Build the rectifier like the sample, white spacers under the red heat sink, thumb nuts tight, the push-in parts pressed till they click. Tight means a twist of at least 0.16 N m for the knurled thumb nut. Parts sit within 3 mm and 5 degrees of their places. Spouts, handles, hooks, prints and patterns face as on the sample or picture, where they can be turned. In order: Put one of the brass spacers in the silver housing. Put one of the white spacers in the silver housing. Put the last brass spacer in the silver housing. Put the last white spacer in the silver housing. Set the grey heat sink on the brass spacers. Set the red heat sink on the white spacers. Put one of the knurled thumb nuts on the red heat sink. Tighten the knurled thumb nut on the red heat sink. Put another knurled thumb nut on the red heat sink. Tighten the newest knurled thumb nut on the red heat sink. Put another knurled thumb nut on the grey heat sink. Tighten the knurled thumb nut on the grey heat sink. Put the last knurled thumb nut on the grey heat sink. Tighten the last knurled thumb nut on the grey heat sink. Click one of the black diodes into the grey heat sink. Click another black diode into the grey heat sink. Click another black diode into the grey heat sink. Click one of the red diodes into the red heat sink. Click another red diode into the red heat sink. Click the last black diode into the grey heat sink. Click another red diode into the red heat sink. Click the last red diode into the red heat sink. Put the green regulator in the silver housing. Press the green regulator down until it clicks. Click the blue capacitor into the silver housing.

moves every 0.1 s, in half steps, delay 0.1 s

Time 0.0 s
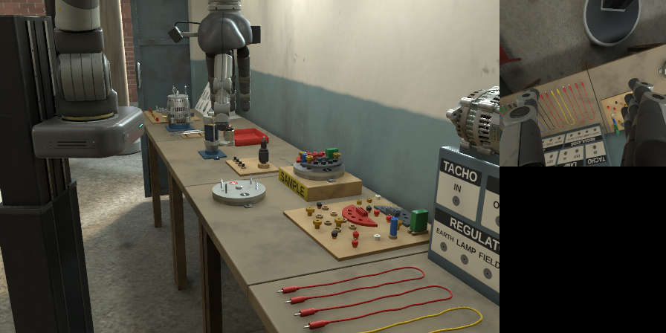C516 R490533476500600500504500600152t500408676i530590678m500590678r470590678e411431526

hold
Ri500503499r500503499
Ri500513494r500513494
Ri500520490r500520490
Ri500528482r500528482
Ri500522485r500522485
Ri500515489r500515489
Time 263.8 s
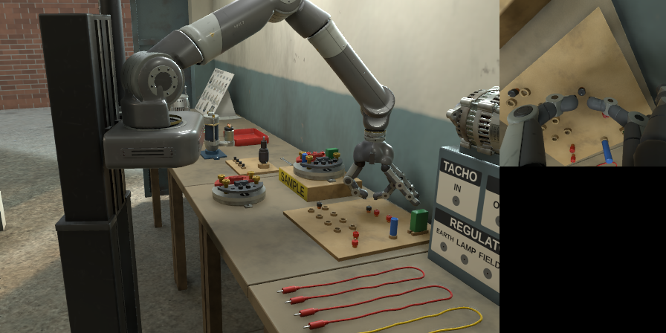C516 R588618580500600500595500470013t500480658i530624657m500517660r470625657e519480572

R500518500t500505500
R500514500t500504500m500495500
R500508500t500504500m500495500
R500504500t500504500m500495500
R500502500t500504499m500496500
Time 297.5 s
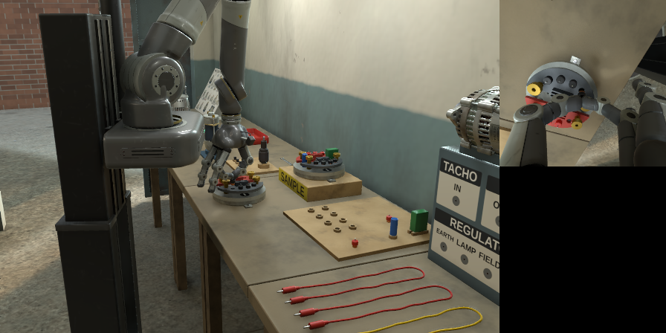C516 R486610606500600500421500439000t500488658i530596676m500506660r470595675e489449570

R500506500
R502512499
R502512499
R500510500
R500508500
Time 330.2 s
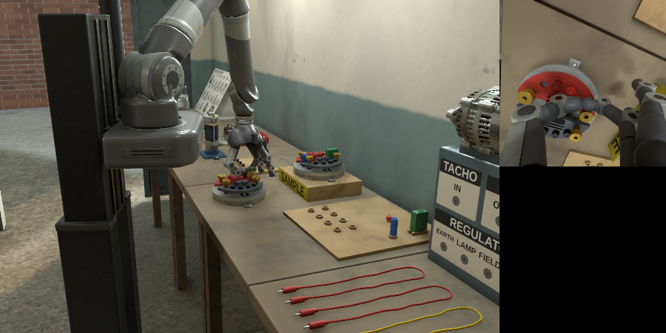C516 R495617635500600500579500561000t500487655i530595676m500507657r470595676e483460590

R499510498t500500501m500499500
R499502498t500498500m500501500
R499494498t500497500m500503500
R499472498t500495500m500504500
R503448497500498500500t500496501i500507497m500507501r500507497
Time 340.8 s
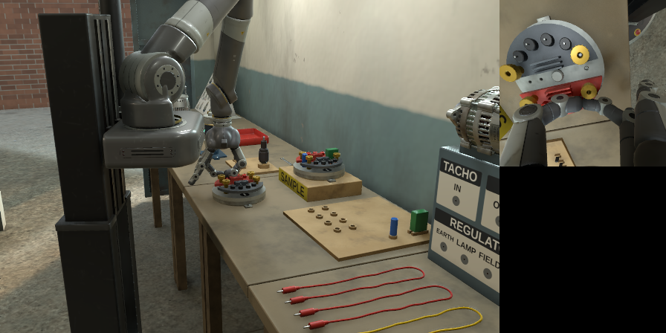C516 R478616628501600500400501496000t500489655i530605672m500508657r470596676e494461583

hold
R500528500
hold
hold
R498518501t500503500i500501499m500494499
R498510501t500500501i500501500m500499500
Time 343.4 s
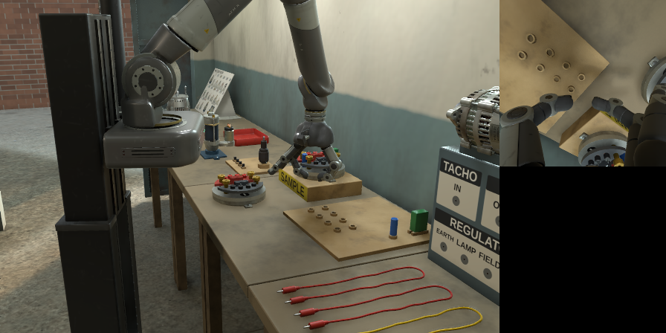C516 R549604583499600501417499556030t500472657i530623659m500525660r470625657e514456535

R588500445499524498500
R588500445498524501500
R590500444500524500500
R590500444499522498500
R588500445499522498500
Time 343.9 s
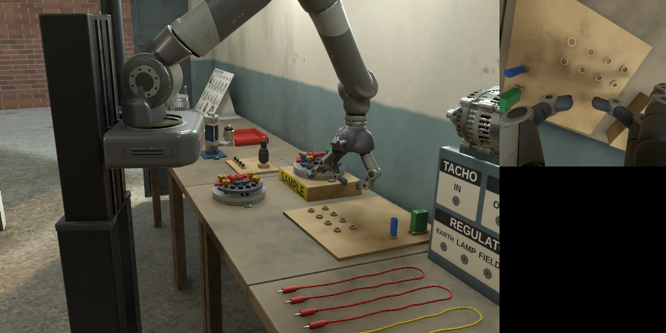C516 R574604568499600501433499574030t500472657i530622659m500525660r470625657e520463526

R588500445499524498500
R590502444499524498500
R590500444499522498500
R588502445499522498500
R585504448499522498500
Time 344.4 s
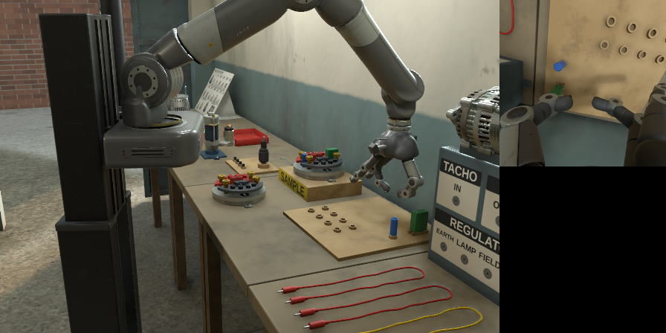C516 R599604552500600500451500587030t500472657i530622659m500525660r470625657e527473520

R565512460500518500500
R542516473499512498500
R521514487
R506508498
R500504500
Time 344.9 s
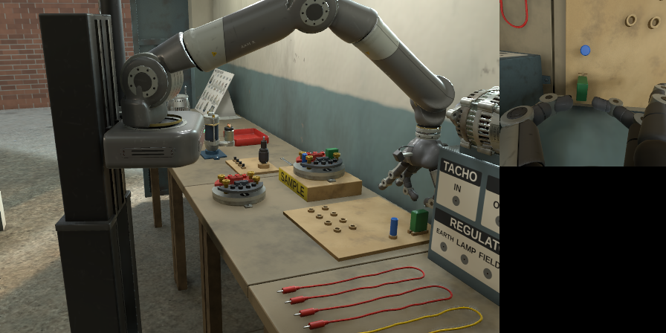C516 R612607544500600500462500592030t500472657i530622659m500525660r470625657e533485518

R500502500500500500500
R500500500
hold
R498500501
R498510501500502500500
R500520500
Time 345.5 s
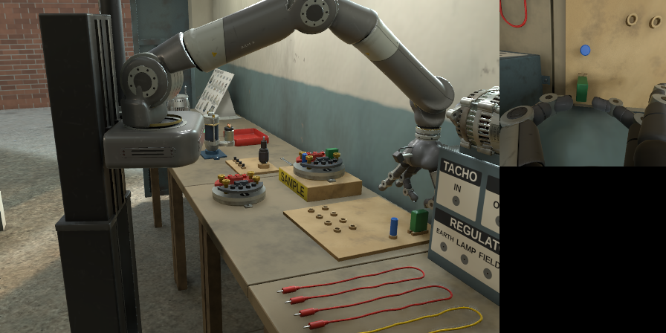C516 R612608544500600500462500592030t500472657i530622659m500525660r470625657e533485518

R500522500500502500500
R500520500
R498518499
R499516498t500504500i500502498m500496500
R500510500t500505500m500495500
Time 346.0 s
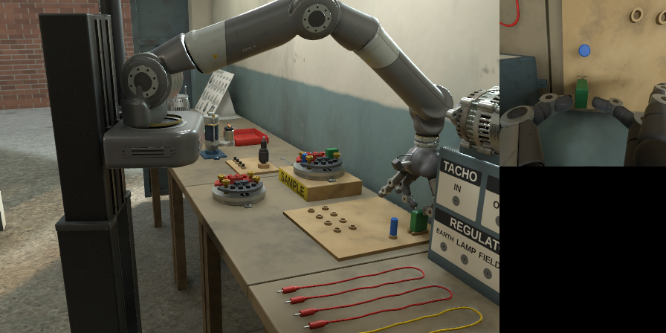C516 R612613544500600500463500593030t500472657i530622659m500525660r470625657e535488519

hold
Rt500504500i500503497m500495500
R500500500m500495500
Rt500503500m500495500
Rt500501499i500503497m500496498r500499501
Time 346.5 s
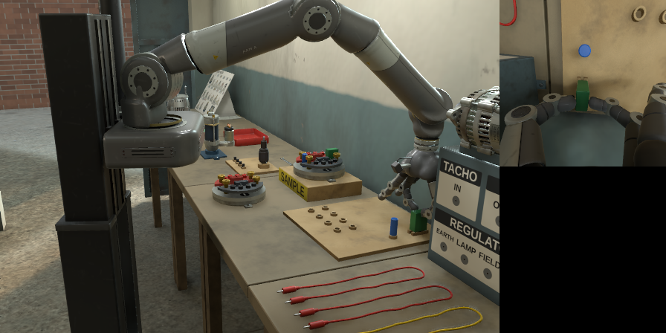C516 R612615544500600500463500593019t500477658i530621660m500519660r470625657e535489519

R500496500t500507495i500500499m500486492r500494505
R500478500t500513492i500497503m500477486r500493506
R498452501t500515491i500494505m500476484r500492506
R486428508t500517491i500494505m500475484r500492506
R472418519i500493505r500492506
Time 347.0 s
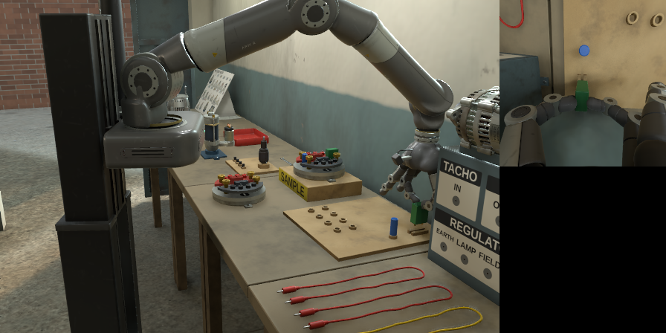C516 R611607544500600500463500593015t500478657i530616665m500517659r470617663e533485519

R454426535i500494504r500492505
R437440546i500496503m500474484r500492505
R427456555i500495503r500492505
R422470559r500492505
R418486560i500498501r500492505
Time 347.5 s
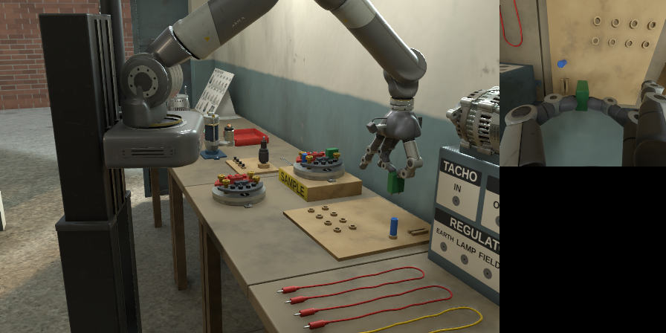C516 R595591556501600500463500593015t500479657i530607671m500517660r470605671e523466521

R418494560501502502500i500497501r500492504
R418498560i500497502
R418498560i500496502
R416498561i500495502r500497501
R416500561i500498501e474476526
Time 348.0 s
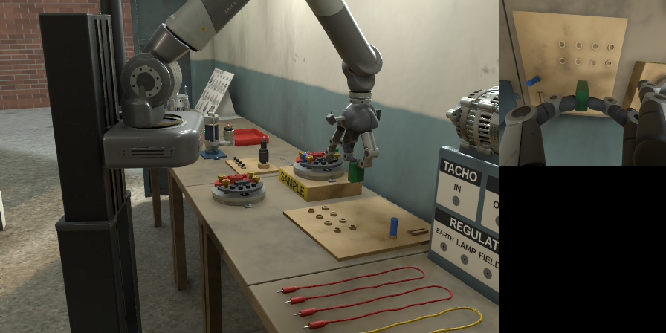C516 R572589573500600500464500593015t500479657i530602673m500517660r470596676e513455529

R418500560i500497501e474480526
R418500562i500496502e474480531
R418500560i500497501e472482533
R416498561i500497501e473484535
R416498561e473484535
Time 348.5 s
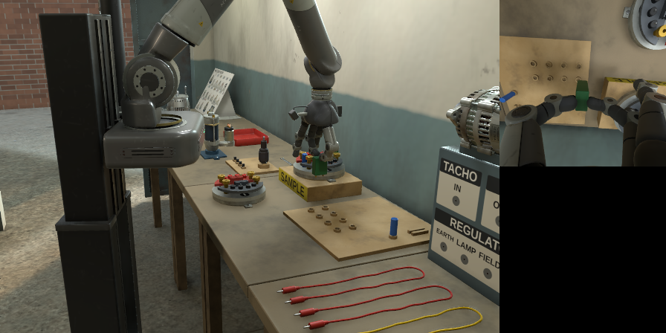C516 R549589590500600500464500593015t500479657i530597676m500517660r470594676e505449538

R418500560500500500500e475488537
R418500560
R418500560
R418500560
R418502560
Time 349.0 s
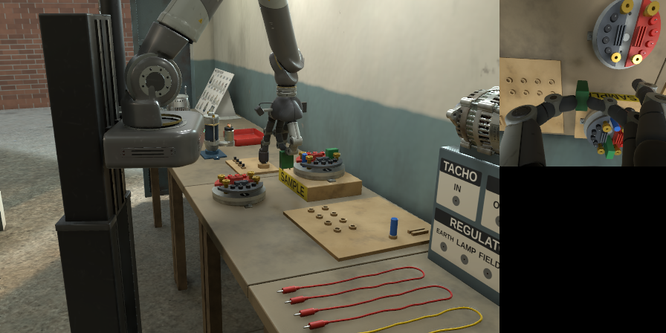C516 R525589607501600500464500593015t500479657i530595676m500517660r470594676e497445549

R418514560
R421526557
R431544550
R444560542
R468558524
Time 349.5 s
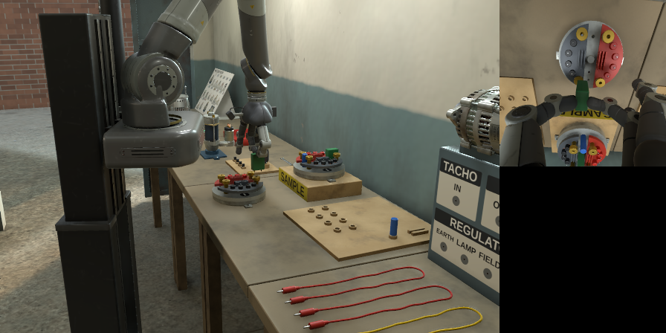C516 R504597622500600500464501593015t500479657i530595676m500517660r470594676e493448563

R490548507
R499530498
R499512498
R499502498500502500500
hold
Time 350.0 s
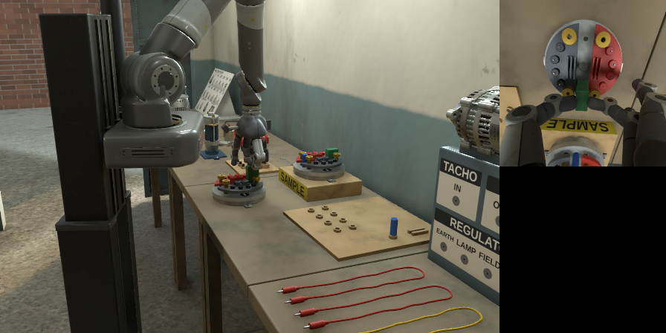C516 R501607625500600500464500593015t500479657i530595676m500517660r470594676e495454572

R502500499
hold
hold
hold
R500502500
R500506500500502500500
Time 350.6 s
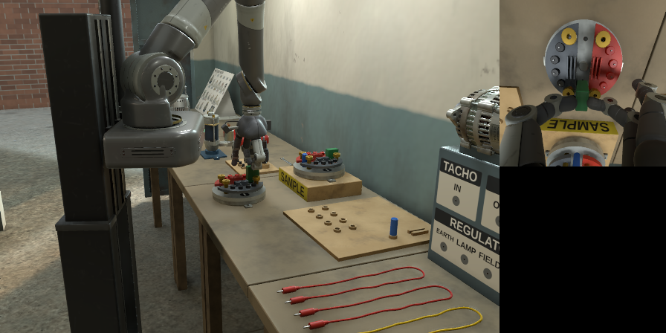C516 R501607625500600500465500594015t500479657i530595676m500517660r470594676e495454572

R500508500
R500508500
R500506500
R500506500
R500506500
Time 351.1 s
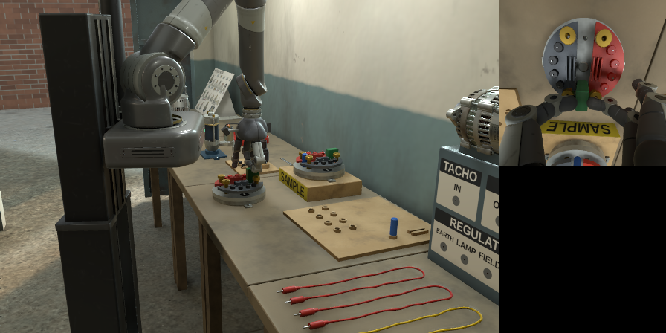C516 R502609625500600500466500594015t500479657i530595676m500517660r470594676e496455574

R500504500
R500506500
R499508498
R499510498
R500510500
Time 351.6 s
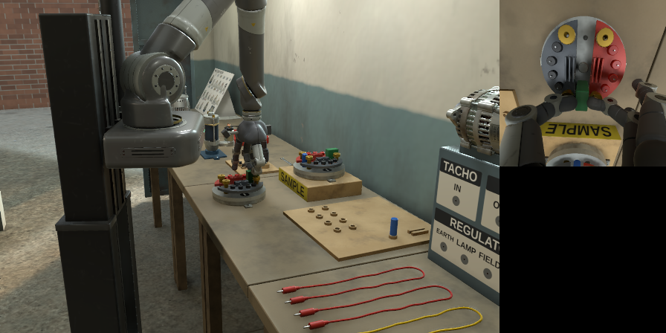C516 R501611624500600500466500594015t500479657i530595676m500517660r470594676e496457575

R500508500
R500512500
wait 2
R500504500
R500498500t500512494i500499500m500479489
R500498500t500504498i500499500m500492497
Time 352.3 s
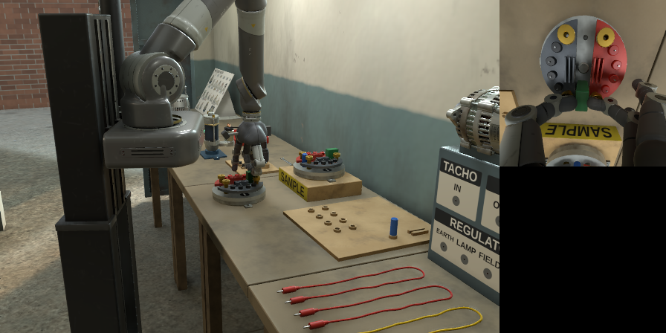C516 R501612624500600500466500594015t500479657i530595676m500517659r470594676e496457575

Rt500499500i500501500m500501500
Rt500498500i500501500m500502500
Rt500497499m500503499
Rt500496499m500503499
Rt500496500m500503500
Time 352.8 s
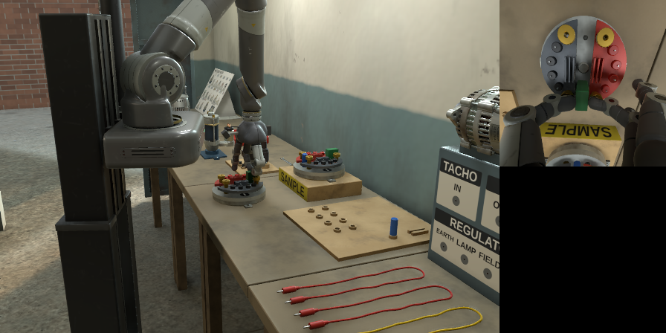C516 R501611625500600500466500594019t500477657i530596676m500519660r470594676e496457575

Rt500498500i500507497m500504500r500507497
Rt500500501i500517491m500503501r500516491
Rt500500501i500522486r500517491
Ri500519487r500516490
Ri500512490r500514490
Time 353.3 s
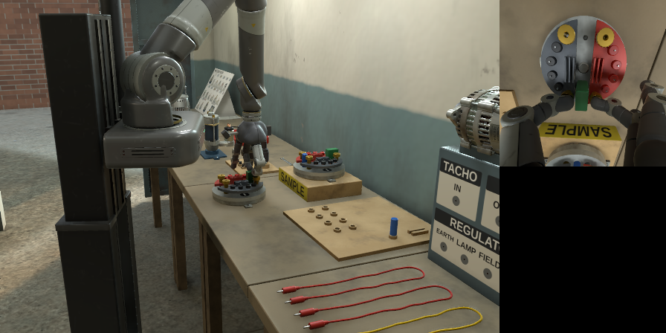C516 R501611625500600500466500594026t500474657i530610669m500523660r470607670e496457575

R500498500i500508494r500512491
R500492500r500509493
R500488500i500503497r500505496
R498486501i500501499
R498486501t500504500i500501499m500496500
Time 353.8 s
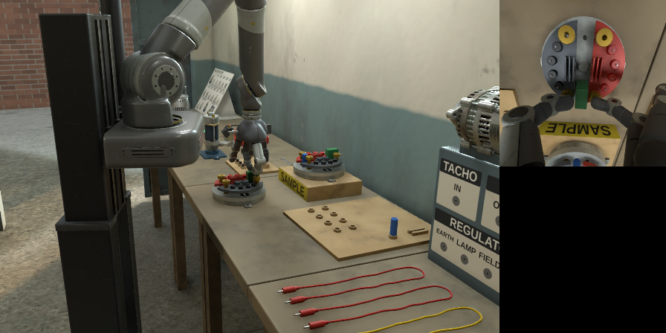C516 R501610625500600500466500594027t500473658i530624658m500524660r470624658e496456574

Rt500505500m500495500
R500496500m500495500
Rt500504500m500495500
Rm500495500
Rt500503500m500495500
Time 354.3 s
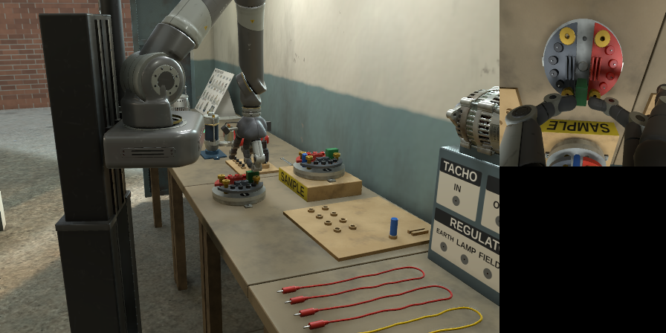C516 R501608625500600500466500594017t500478658i530625657m500518660r470624657e495455573

Rt500504500m500495500
R500502500t500504500m500495500
Rt500504500m500495500
R500504500t500504500m500495500
R500506500t500504500m500496500
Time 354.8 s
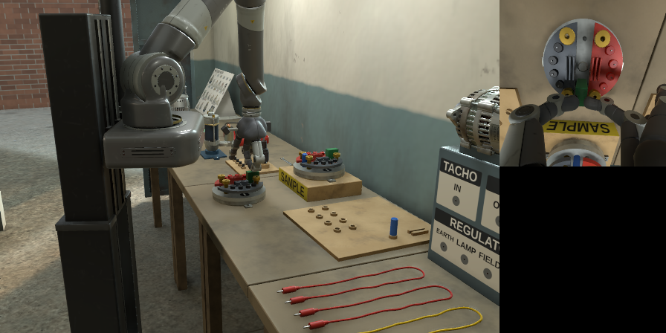C516 R501608625500600500466500594005t500483658i530625657m500511660r470624657e495455573

R500508500t500505500m500497500
R500510500t500505500
R500510500t500505500
R500516500
R500520500t500502498i500499501m500494497
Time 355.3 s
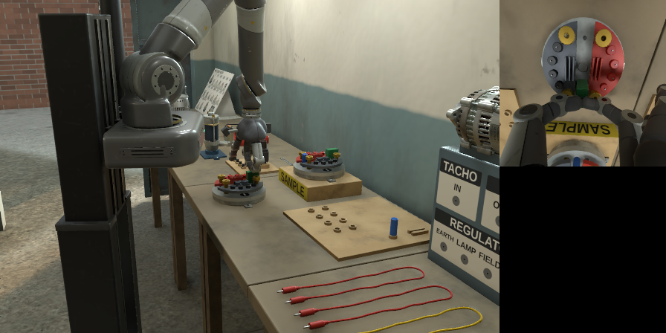C516 R501609625500600500466500594000t500488658i530625657m500508660r470624657e496456574

R498524501t500507495i500494505m500484490r500497503
R498528501t500513492i500493506m500476484r500493506
R500528500t500514493i500492506m500475484r500491508
R500526500i500492506r500492506
R499526502i500492506m500477486r500492506
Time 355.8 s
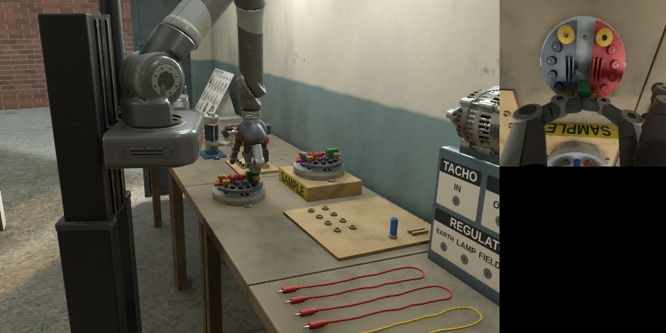C516 R501611625501600500466501594000t500489653i530618662m500506656r470619662e496457575

Ri500492505r500493505
Ri500492505
R497522505i500492505
R497516505i500492505r500501499
R497508505i500492505
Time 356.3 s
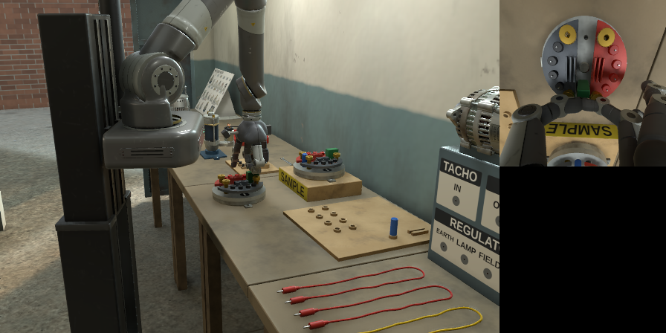C516 R502611624500600500466500594000t500489653i530606670m500505656r470606671e496457575

R497502505t500498504i500521485m500502504r500519485
R499494504500500500500t500494504i500517489m500511504r500518487
R507476494t500485505i500516489m500519503
R519464480t500487503i500508493r500506495
R542464458t500490500r500505495
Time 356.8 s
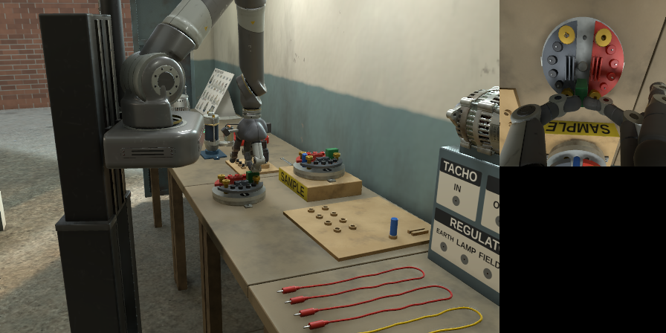C516 R503607624500600500466500594013t500481658i530620661m500517660r470620661e495453570

R563474439
R574486428t500498499i500504496
R578496425500502500500
R578500425
R578500425498502501500
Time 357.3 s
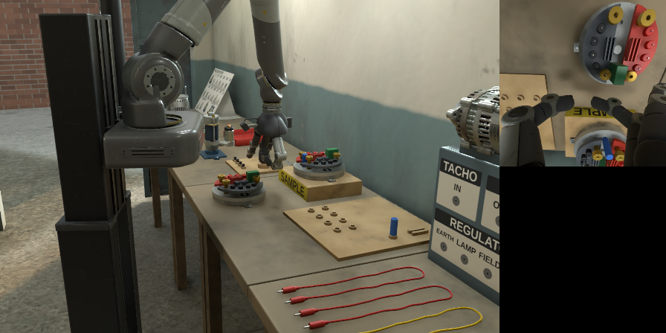C516 R519602608500600501466499594027t500474657i530622660m500524660r470624657e500450557

R578500425
R578500425
R578500425500502500500
R578500425
R578502425
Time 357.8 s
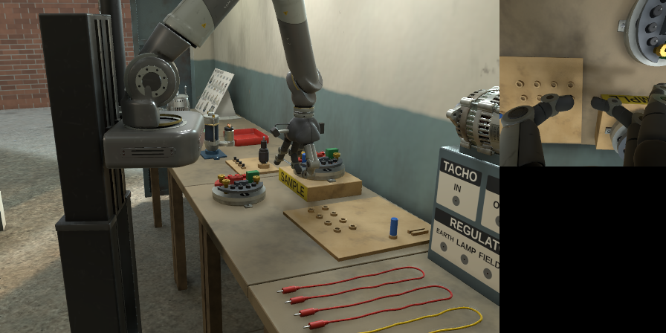C516 R541602587500600500467499595027t500473658i530622660m500524660r470624657e508451541

R578502427
R578500427499502498500
R578500425
R578500425
R576500425
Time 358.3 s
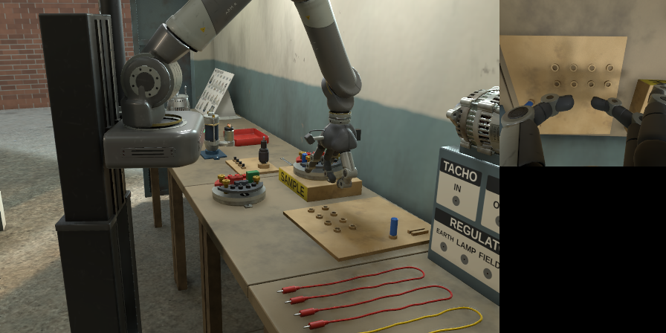C516 R563602566500600501468499595027t500473658i530622660m500524660r470625657e514456526

R578500425500502500500
R578502427
R576510427
R571520431498502499500
R555530446
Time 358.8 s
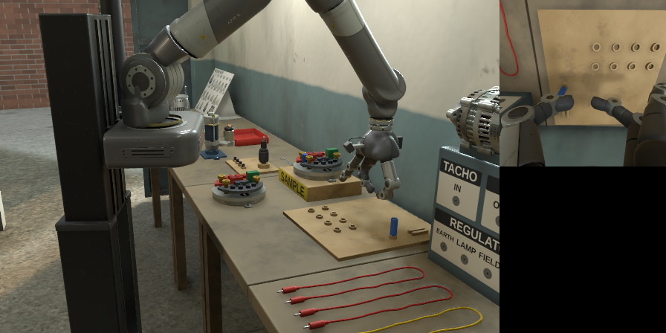C516 R584603545499600501469499595027t500473658i530622660m500524660r470625657e521465514

R535534469499500498500
R515526487
R503514497
hold
hold
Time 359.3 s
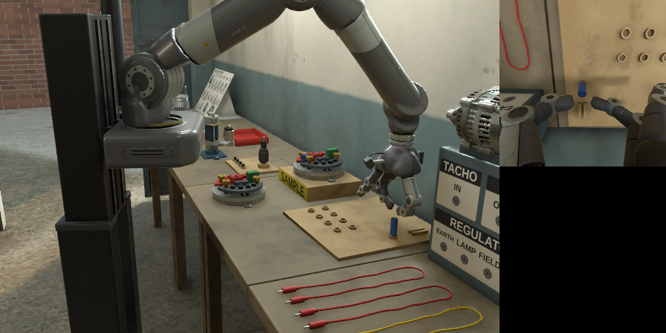C516 R593610536500600500470500595027t500473658i530622660m500524660r470625657e526473511

R500500500
hold
R500502500
R498510501
R498520501
R500524500
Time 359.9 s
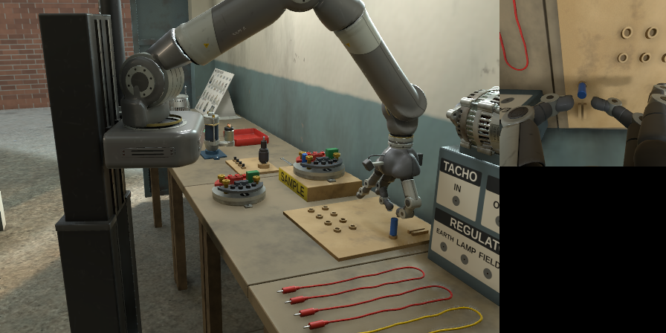C516 R593612537500600500470500595027t500473658i530622660m500524660r470625657e526474511

R500522500
R500516500
R500512500t500505500i500503497m500495500
R500508500t500506500
R500504500m500495500
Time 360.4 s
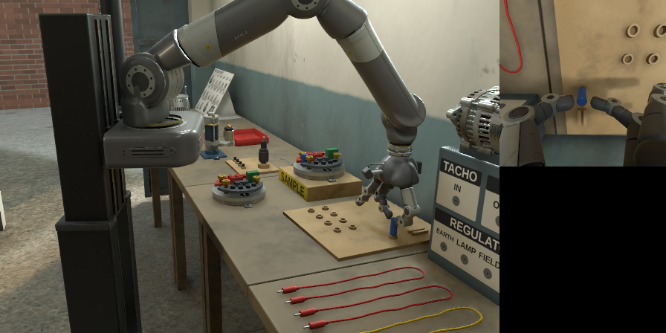C516 R593617537500600500470500595023t500475658i530621660m500522660r470625657e528477511

Rt500504500m500494499
R500500500t500503500m500495500
Rt500499500m500495500
Rt500504497i500502498m500491495r500497503
R500496500t500510493i500499501m500482488r500495505
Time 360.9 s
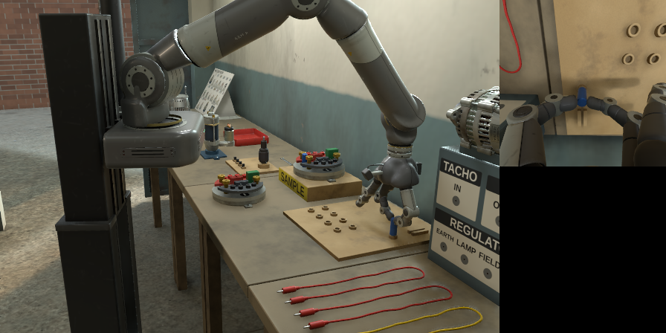C516 R593617537500600500470500595014t500479658i530621660m500516661r470624657e529477511

R500476500t500516490i500495504m500476483r500493506
R498448501i500493506m500477485r500492506
R489424505500496500500t500517492i500492506m500475485r500492506
R479410515500492500500i500493505r500492506
R459414529500484500500t500516491i500495503m500475484r500492505
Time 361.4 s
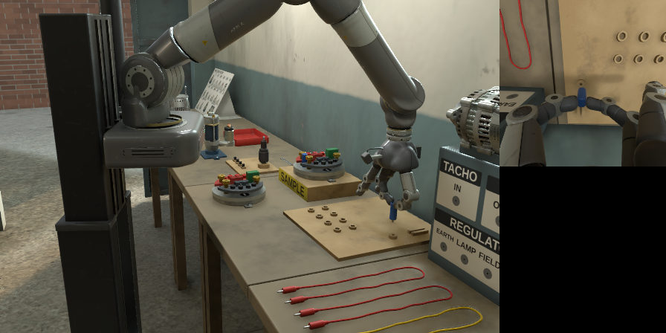C516 R591601538501600500467500594011t500481657i530610669m500515660r470613666e521466511

R440428543501476502500m500474483r500492505
R425448550499472502500i500501499r500492505
R418464554499468502500r500492505
R413480559501466502500r500492505
R410492562501466502500
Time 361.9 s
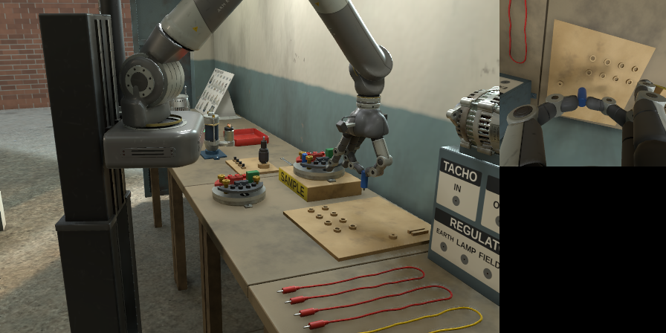C516 R573588550501600500445500583011t500481657i530603673m500515660r470602673e510453514

R410498562501466502500
R412500562501466502500
R411500560500466500500
R411500560500464500500r500501499
R410500562501464502500
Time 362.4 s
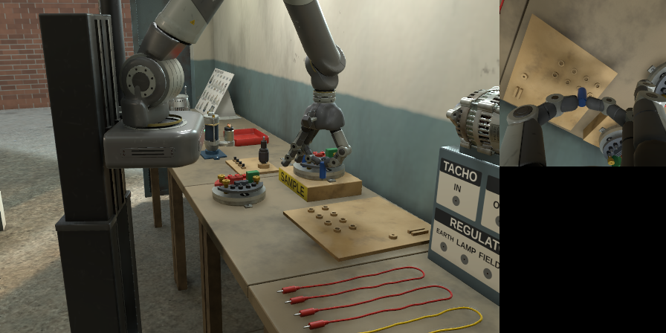C516 R547588568501600500420501560011t500481657i530603673m500515660r470598676e501445521

R412500562501466502500
R411500560501466502500r500498500
R410500560501466502500
R410500560501466502500r500497501
R411500560501466502500
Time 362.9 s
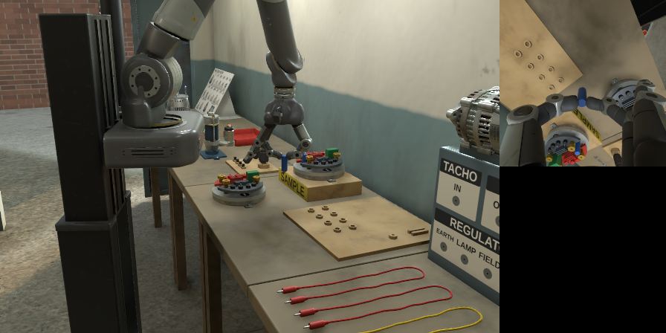C516 R522588585500600500405501530011t500481657i530603673m500515660r470596675e495441530

R411500560501466502500
R411500560502466501500
R412502562502464501500
R411504560500466500500
R413516559500468500500
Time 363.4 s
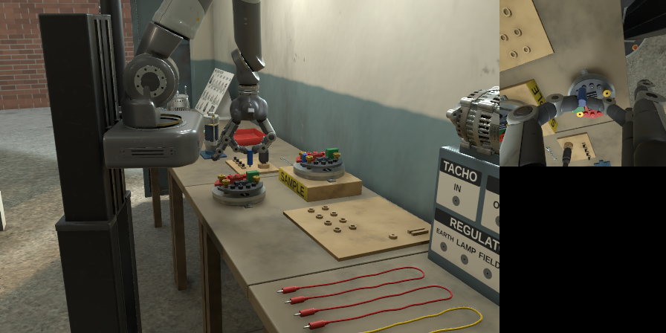C516 R495588603501600500400501493011t500481657i530603673m500515660r470595676e491440544

R417532558501468502500
R429554550501472502500
R444570537501478502500
R466572520502486501500e521546571
R490562507
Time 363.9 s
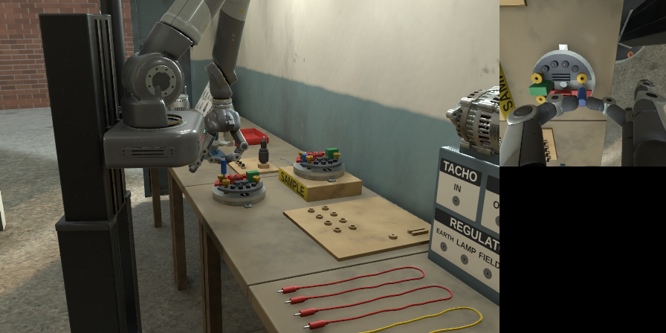C516 R478602615500600499404500471011t500481657i530603673m500515660r470595676e495448562

R499538498
R501516498
R500504500500500500500
hold
hold
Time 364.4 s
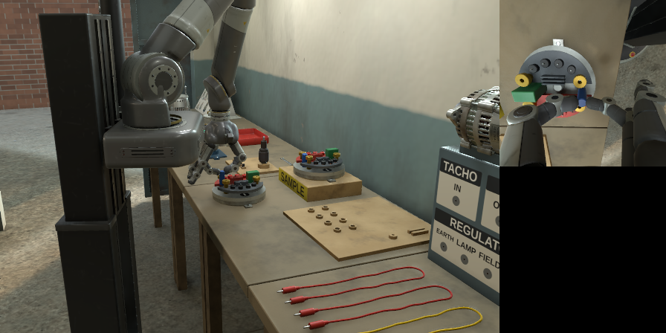C516 R477609616500600500405500470011t500481657i530603673m500515660r470595676e497455571

hold
R501504498
R501508498
R501510498
R499508498
R500506500
